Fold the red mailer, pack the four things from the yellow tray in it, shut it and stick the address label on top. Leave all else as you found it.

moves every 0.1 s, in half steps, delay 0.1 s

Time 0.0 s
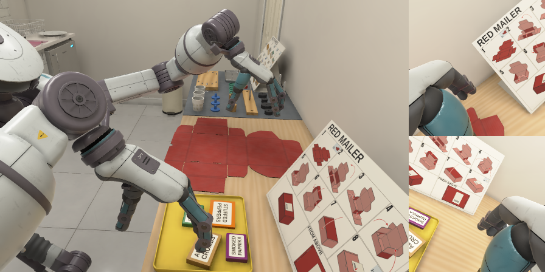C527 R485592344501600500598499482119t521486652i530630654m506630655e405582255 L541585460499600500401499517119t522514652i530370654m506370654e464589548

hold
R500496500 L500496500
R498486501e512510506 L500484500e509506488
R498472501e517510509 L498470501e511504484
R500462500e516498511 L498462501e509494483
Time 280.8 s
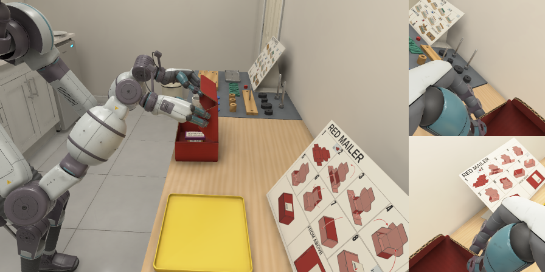C527 R502600478571549550558500418000t523547653i529569655m506565655e375651425 L499602539574549455448500415000t523452653i530431655m505434654e373656583

R469538519507506490500 L472542483493490488500t499488496m501503499e455520517
R469548512511498484500 L470550490491500485500e427528520
R472556506514494482500 L472556493491506482500e413530524
R476560505514492482500 L478560497490506480500e409528527
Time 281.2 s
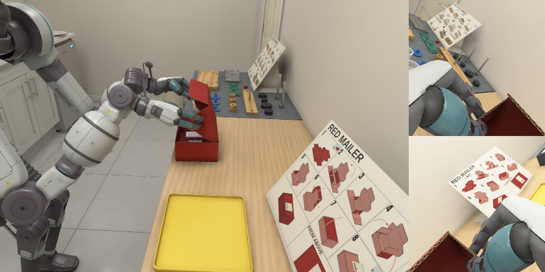C527 R495605480580539545549499413003t521546653i530571655m505567655e364658430 L493608536584539462459501409000t523453653i530430655m506433655e364660585

R482564506514490482500 L482562499489508479500e411524523
R484558505514492482500t500510497i500491497m501492496 L483556498488508481500e421518518
R489540506510494490500 L488538494493506490500
L498516494498504497500
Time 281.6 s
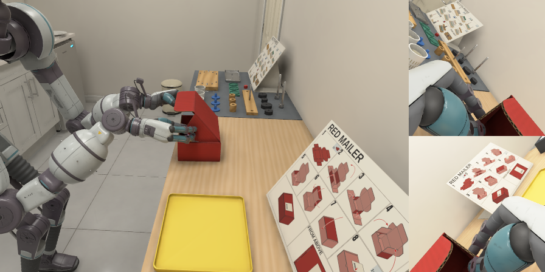C527 R490616480583523551552499415004t520546653i530570655m505569656e345664428 L488618537588522457456501410002t520453653i530430655m506431656e346666589

Lm500507496
hold
Rt502513496 Lt502490497i499507497m500505497
Lt501497499i500502499m500502499
Lt500501500i500499500m500500501
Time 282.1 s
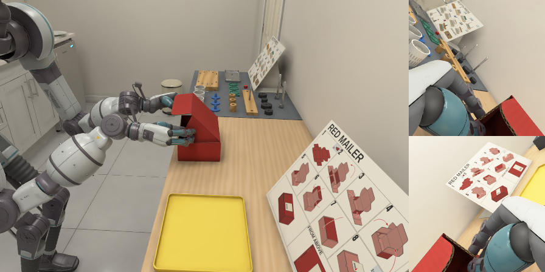C527 R490617480584520551552500415005t520545654i530570655m506569656e343665429 L487620537588520457456501410003t520453653i530430655m505431656e344666589

L501504494m500499501
Li500499500m501498500
Lt500500499
Lt500502500i500498500m500496500
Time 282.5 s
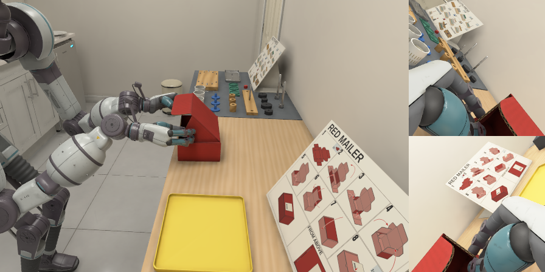C527 R490617480584520551552500415005t520545654i530570655m506569656e343665429 L487620536587520456455501411007t520455654i530428655m506430656e344666589

Lt501507500i500494500m500492500
Rt503513496m501490495 Lt501510500i500491499m500490499
Lt501507500i500490499m500493499
Lm500497499
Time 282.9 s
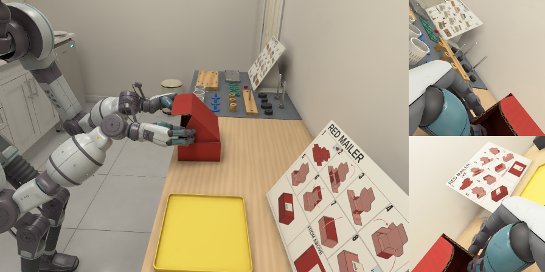C527 R490617480584520551552500415005t520545654i530570655m506569656e343665429 L487620536587520456454501411019t520461653i530422655m506422656e344666589

Lt501501500
Lt501500500i500501500
Li500504500
hold
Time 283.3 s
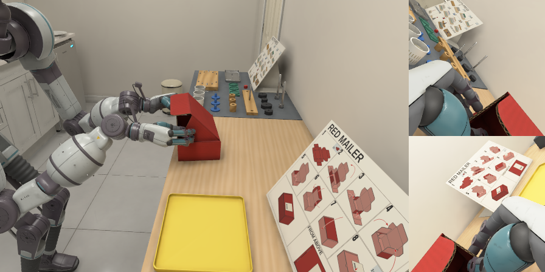C527 R490618481583521552553500415002t521546653i530569655m506567655e343665429 L487620536587521455454500411027t521464653i530415654m506419655e344666589

Lm500501499
Li500503500
L497500502t500503500i499500500m500498500
L474496512t500506500i499496500m500494500
L454488525501502502500t500509500i500490500m500490500e467496536
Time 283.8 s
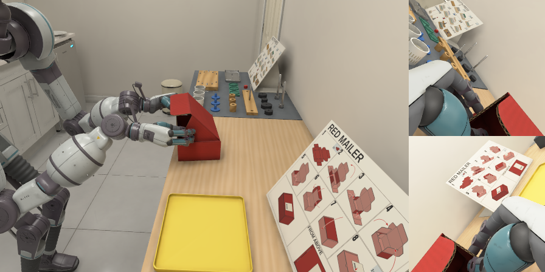C527 R490618481583521552553500415002t521546653i530569655m506567655e343665428 L487620536587521455454500411026t521465653i530418655m506419654e343666590

L452474529509510506500t500511500i500489500m500489500e483482573
L461464528521520511500t500508500e512462604
L473454523532528518500i500497500e544438630
L480448520538534524500e570414643
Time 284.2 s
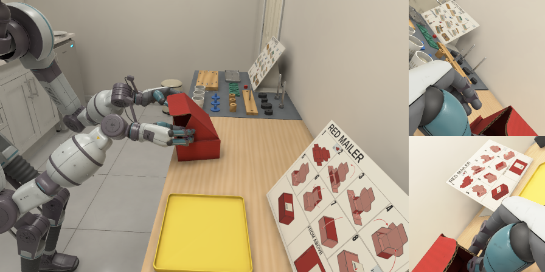C527 R490618481583521552553500416000t522546653i530568654m507566655e343665428 L477615541583528451448505415048t521476653i530408655m506408654e340662603

L484444515541538524500e583398638
L485444509542538526500e590390620
L493444498542536528500e602394583
L502444486541534527500e609410537
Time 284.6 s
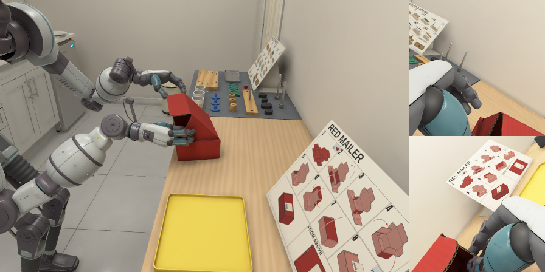C527 R490618481583521552553500416000t522546653i530568654m507566655e343665428 L472605544562556445427516434050t521477653i530407655m506406654e356643631

L511446474538532526500e616422507
L514450466535530526500
R502502499 L521452461535526526500
L526454452534524524500
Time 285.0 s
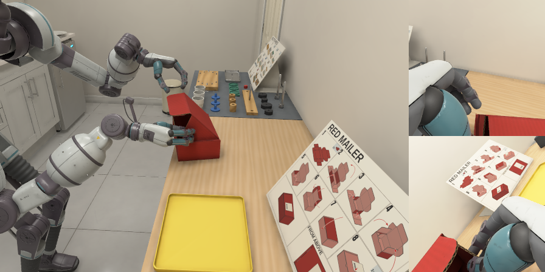C527 R490618481583521552553500415000t522546653i530568654m507566654e343665428 L473595540537580453411516458050t521477653i530407655m506406654e380625634

L529454445534524524500
L533458437537524525500
L536466429538526526500
L538490421535524523500e593402434
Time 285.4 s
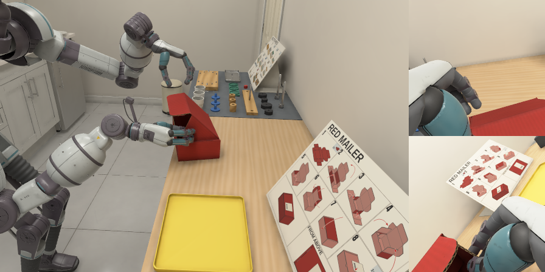C527 R490618481583521552553500415000t522546653i530568654m507566654e343665428 L478587530514595471403507477050t521477653i530407655m506406654e407608621

R500502500500498500500 L539520420532522518500e571392461
L536540432525518513500e549412472
L531550446519512508500e532454466
L519548465510506503500
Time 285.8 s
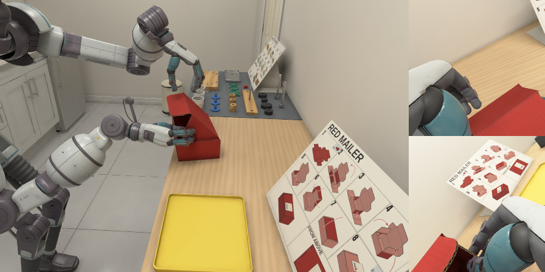C527 R490618481583521553554500416000t522546653i530568654m507566654e343665428 L485590514495600495400495494050t521477653i530407655m506406654e423587610

L507542487503502498500
L503534500499500486500
L504526502497500477500
L503516500498500481500
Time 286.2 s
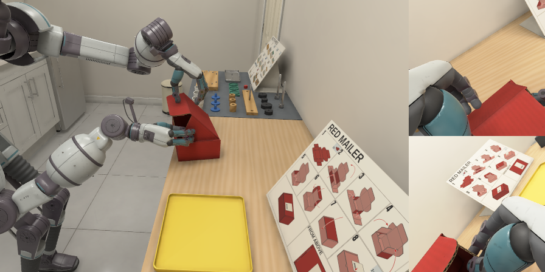C527 R490618481582521553554500416000t522546653i530568654m507566654e343665428 L488599510497600501400497497051t521478653i530407655m506406654e424588607

hold
Lt501498500
L501502502499500498500
L501502502t501497500
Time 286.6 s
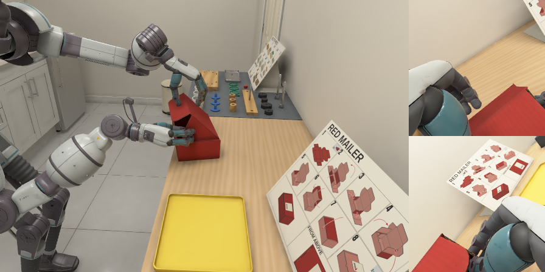C527 R490618481582521553554500416000t522546653i530568654m507566654e343665428 L488600510505600501400505497052t520479653i530407655m506406654e422590609

L496502501499494498500t501497500
L484500499499480496500
L477500500501472494500t501497500
L476506498502478496500
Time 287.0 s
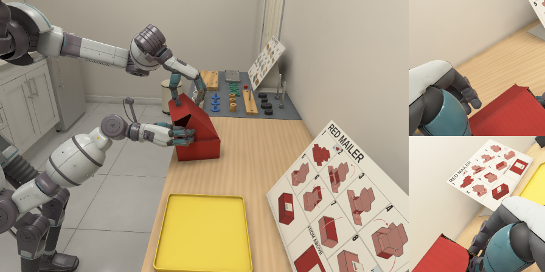C527 R490618481582521553554500416000t522546653i530568654m507566654e343665428 L487600510506600500401506490050t521477653i530407655m506406654e422591608

L483510501502486499500t501499500e502502493
L491508502t500501500
hold
Lt500502500
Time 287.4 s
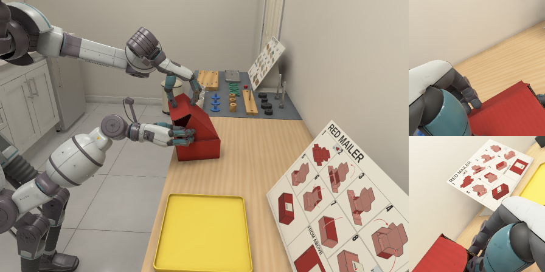C527 R490618481582521553554500416000t522546653i530568654m507566654e343665428 L483601510508600502403508479048t522475653i530407655m506406654e423592606

hold
Rt501507498i500496498m500496498 Lt500502500
Rt500501500i500499500m500499500
Rt500499500i500501500m500501500 Lt499501500
hold
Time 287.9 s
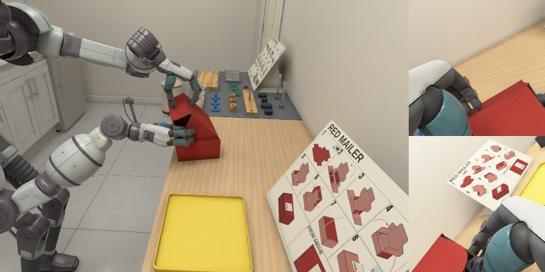C527 R490618481582521553554500416001t522546653i530568654m506566655e343665428 L483601510508600502403508479050t522477653i530407655m506406654e423592606

Rt500499500i500501500m500501500
Ri500501500m500501500
Rt500496500i500505500m500504500
Rt500492500i500510500m500513501
Rt500491500i500510500m500512500
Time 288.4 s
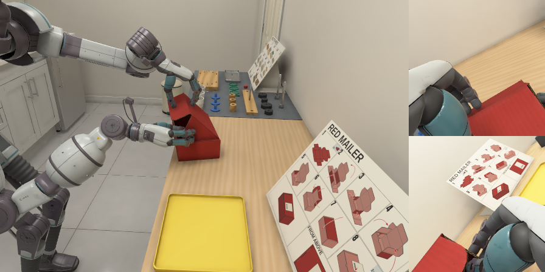C527 R490618481582521553554500416008t521543653i530572654m506570655e343665428 L483601510508600502403508479050t522477653i530407655m506406654e423592606

Rt500495500
Rt500498500
Rm499500500
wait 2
R478494484
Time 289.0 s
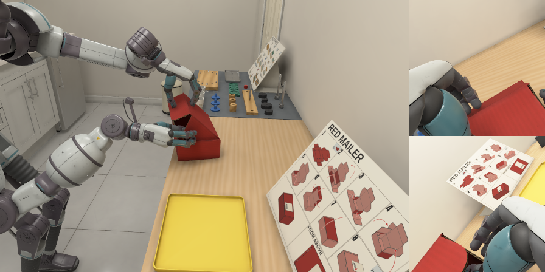C527 R490618481582521553554500416024t521536653i530580654m506580655e343665428 L483601510508600502403508479050t522477653i530407655m506406654e423592606

R457488470498498501500
R464486462494488505500 L499500498t499500500
R485482461487476510500
R508482461481464515500e537436364
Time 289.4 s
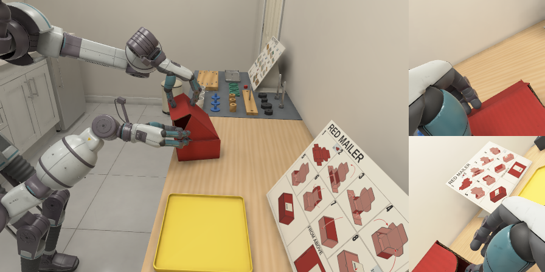C527 R483616476580523555557499418024t521536653i530580654m505580655e339663419 L483601510508600502403508479051t521478653i530407655m506406654e423592606

R522482463476454518500e549426377
R527478467473450518500e557412381
R526476468473450518500e565384367
R530478470472450516500 Lt501499500
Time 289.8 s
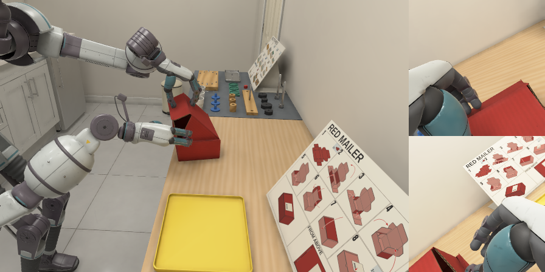C527 R486613470557541571580495440024t521536653i530580654m505580655e348648393 L483601510508600502403508479051t520478653i530407655m506406654e423592606

R535482470471448515500
R540486477471448512500 Lt501499500
R546488485472448506500
R549490495472446503500
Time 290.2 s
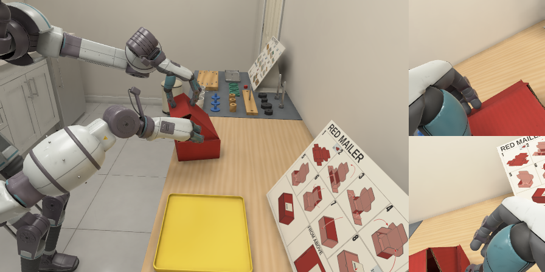C527 R491610466523562575597495475024t521536653i530580654m505580655e364620371 L483601510508600502403508479051t521478653i530407655m506406654e423592606

R552492503472446499500 Lt501499500
R556496510474446495500 Lt501499500
R559500518474444492500
R559500521474444492500
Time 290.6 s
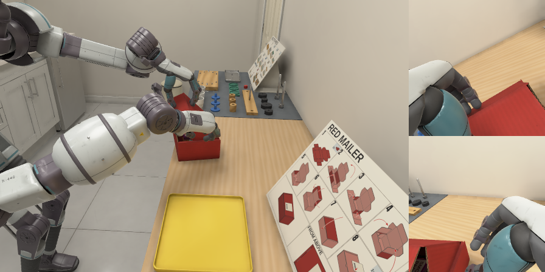C527 R501609466495576564598493516024t521536653i530580654m505580655e382608374 L483601510508600502403508479051t521478653i530407655m506406654e423592606

R558500523473446491500
R555502526474446489500
R550504529476446488500 Lt501498500
R546508533477446487500
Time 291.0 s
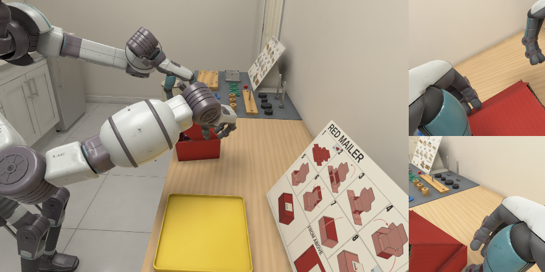C527 R512610470477588543582494557024t521536653i530580654m505580655e404599390 L483601510508600502403508479051t521478653i530407655m506406654e423592606

R540510540479444486500
R535514549482444483500
R530514555485444481500 Lt501499500
R523518560489444479500
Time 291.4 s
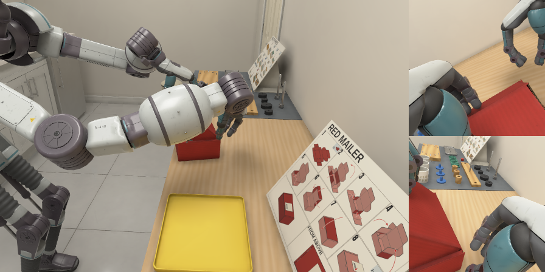C527 R521613478474595519551496586024t521536653i530580654m505580655e420588411 L483601510508600502403508479050t521477653i530407655m506406654e423592606

R519520564491442479500
R516522566493444480500
R514522570494450482500
R506530574495462486500
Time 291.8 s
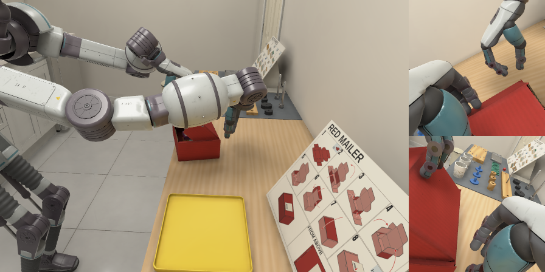C527 R525618491484599505510497599024t521536653i530580654m505580655e430579433 L483601510508600502403508479050t522477653i530407655m506406654e423592606

R496538576496476491500
R488544580496488495500
R482548582e496524534
R487534558
